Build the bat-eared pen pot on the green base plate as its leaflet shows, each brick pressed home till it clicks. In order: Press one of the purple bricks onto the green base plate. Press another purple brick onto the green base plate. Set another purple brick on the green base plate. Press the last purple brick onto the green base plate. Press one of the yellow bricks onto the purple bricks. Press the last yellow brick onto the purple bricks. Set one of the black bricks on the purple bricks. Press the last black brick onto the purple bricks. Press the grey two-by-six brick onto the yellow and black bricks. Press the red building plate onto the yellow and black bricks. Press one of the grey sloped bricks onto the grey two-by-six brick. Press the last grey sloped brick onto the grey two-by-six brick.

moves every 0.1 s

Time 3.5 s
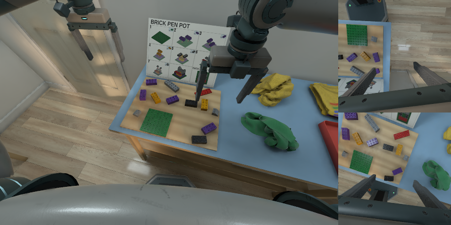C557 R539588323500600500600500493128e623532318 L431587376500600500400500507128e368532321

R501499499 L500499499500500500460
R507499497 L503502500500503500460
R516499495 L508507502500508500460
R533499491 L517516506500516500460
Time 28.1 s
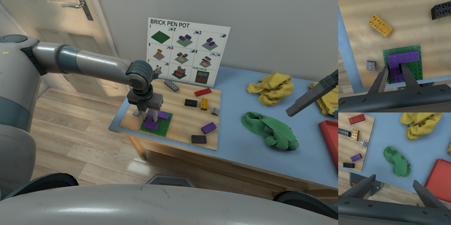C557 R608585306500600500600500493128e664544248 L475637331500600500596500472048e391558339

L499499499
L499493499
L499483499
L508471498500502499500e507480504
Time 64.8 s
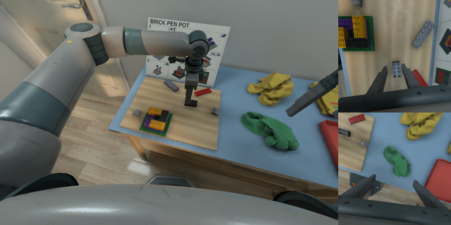C557 R607585305500600500600500493128e663544248 L521629357500600499516502599048e436556349

L502512502
L500505500
hold
L499500499500500500500
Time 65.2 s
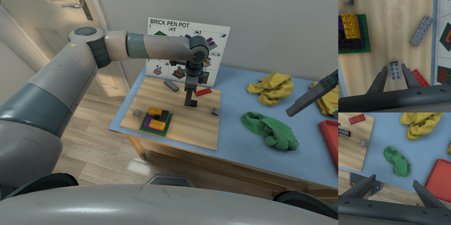C557 R607585305500600500600500493128e663544248 L522632357500600500519500598048e437558349

hold
hold
L500505499
L500511499
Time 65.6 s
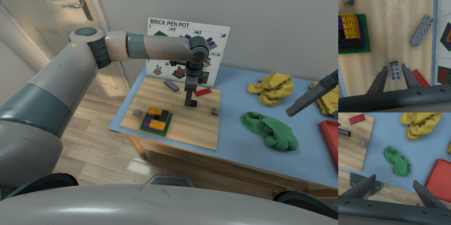C557 R607585305500600500600500493128e663544248 L522633357500600500520500598048e437558349

L500515499e502508499
L499515499e502507499
hold
hold
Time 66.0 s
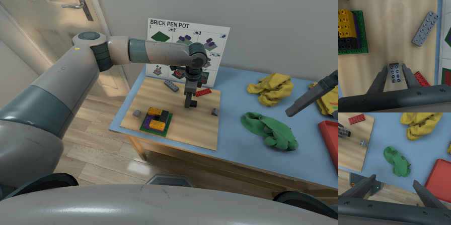C557 R607586305500600500600500493128e663544248 L522638357500600499519501598048e437561349

hold
L499500499
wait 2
L499499499500501500460
L499499499500501500460
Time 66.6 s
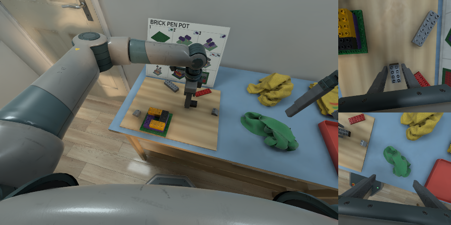C557 R607586305500600500600500493128e663544248 L522638357500600500520500598034e437561349

L499499499500500500466
hold
L500493499
L500482499
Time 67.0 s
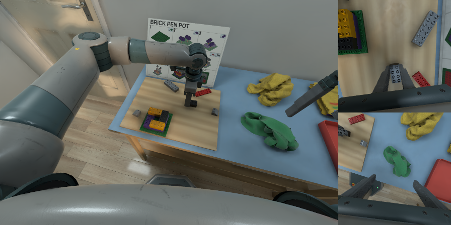C557 R607586305500600500600500493128e663544248 L522638357500600499520501598030e437561349

L495468497501504500500
L487455493500512500500
L475453487500524500500
L463458480500536500500
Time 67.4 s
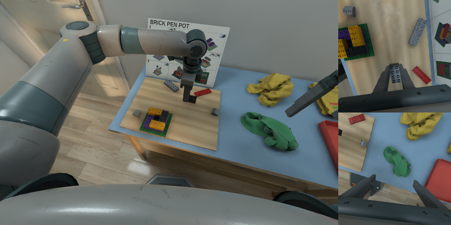C557 R607586305500600500600500493128e663544248 L517624355500600500535500594030e433554350

L452469474500546500500e455480497
L447478471499552501500e451485494
L444485469499555501500e447489491
Re500500500 L443490469499556501500
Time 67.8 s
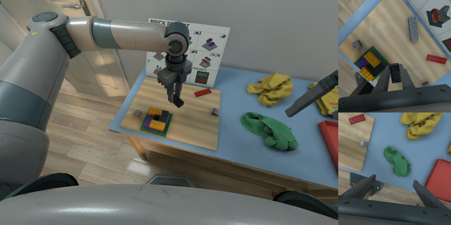C557 R607586306500600500600500493128e664544248 L503617347500600501575499566030e418548348

L443494469499556501500
L442497469499556501500
L445504470499554501500
L450513473499549500500
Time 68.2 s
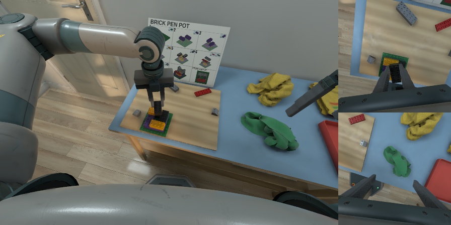C557 R607586306500600500600500493128e664543248 L483617337500600500600500501030e400547343

L461520479499538500500
L474523485499525500500
L486520492500514500500
L494512496
